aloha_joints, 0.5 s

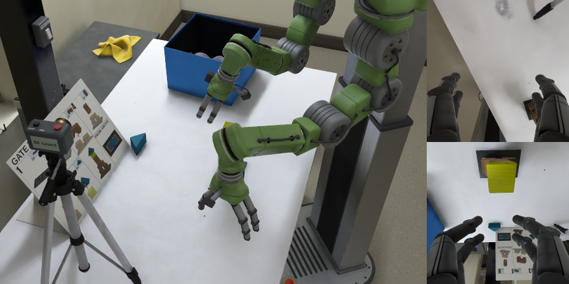R joints -31 -29 56 99 94 154 81, 406 -95 262, 29 -20 -93, 58 82 0, 52, tips 18 -34 146, 18 34 146, -18 34 147, -18 -34 147. L joints 16 -16 78 51 122 146 -132, 479 313 250, 0 0 -100, 54 -84 0, 126, tips 18 74 147, 18 -74 147, -18 -74 147, -18 74 147. Torso joints 785. Base. Camera 786 1124 1297, -23 -70 -67, -95 30 1
[0.283, -0.287, 1.358, 0.883, 2.123, 2.549, -2.310, 1.00, 0.018, 0.074, 0.147, 0.018, -0.074, 0.147, -0.018, -0.074, 0.147, -0.018, 0.074, 0.147, -0.547, -0.513, 0.975, 1.724, 1.639, 2.685, 1.411, 0.41, 0.018, -0.034, 0.146, 0.018, 0.034, 0.146, -0.018, 0.034, 0.147, -0.018, -0.034, 0.147, 0.785, 0.000, 0.000, 0.000]

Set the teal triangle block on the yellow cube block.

[0.283, -0.279, 1.323, 0.914, 2.118, 2.555, -2.315, 1.00, 0.018, 0.074, 0.147, 0.018, -0.074, 0.147, -0.018, -0.074, 0.147, -0.018, 0.074, 0.147, -0.176, -0.228, 0.751, 1.514, 2.075, 2.392, 1.396, 0.41, 0.018, -0.034, 0.146, 0.018, 0.034, 0.146, -0.018, 0.035, 0.147, -0.018, -0.035, 0.147, 0.790, 0.000, 0.000, 0.000]
